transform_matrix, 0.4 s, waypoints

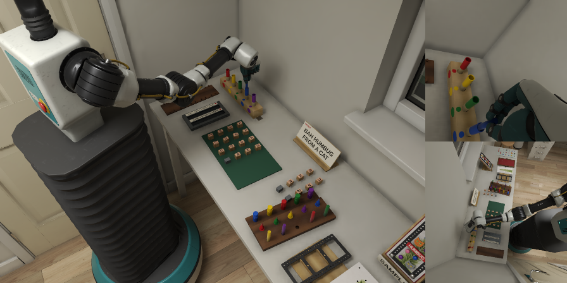R 666 -112 915, 2 0 -100, 84 55 2, 2, tips 15 38 124, 23 54 126, 6 56 125, -9 40 60, -20 38 54. Base. Camera -269 -886 1850, 45 50 -74, 69 -72 -7
matrix: -0.548 0.836 0.022 0.666 0.836 0.548 0.001 -0.112 -0.011 0.019 -1.000 0.915; gripper: 0.002; thumb: 0.015 0.038 0.124; index: 0.023 0.054 0.126; middle: 0.006 0.056 0.125; ring: -0.009 0.040 0.060; little: -0.020 0.038 0.054
base: 0.000 0.000 0.000

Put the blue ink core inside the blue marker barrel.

matrix: -0.545 0.838 0.031 0.666 0.838 0.545 0.013 -0.113 -0.006 0.033 -0.999 0.886; gripper: 0.000; thumb: 0.016 0.044 0.122; index: 0.023 0.051 0.124; middle: 0.006 0.054 0.123; ring: -0.010 0.040 0.060; little: -0.020 0.039 0.054
